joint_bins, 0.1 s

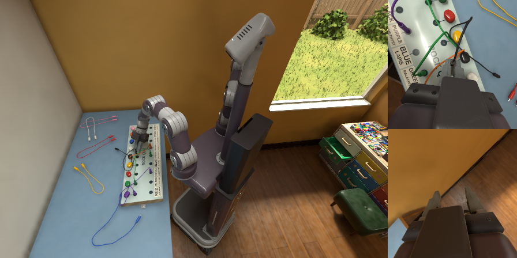R joints 62 -12 29 123 2 6 12, 235 -517 259, 26 -48 -84, -95 -28 -13, 60. L joints -12 26 54 65 146 -60 -34, 425 219 88, -19 54 -82, 94 34 1, 11. Torso joints 673. Base. Camera -296 585 1043, 44 -56 -70, -76 -65 5

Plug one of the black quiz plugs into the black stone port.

128 128 128 128 128 128 128 164 128 130 128 127 128 129 128 1 128 128 128 128
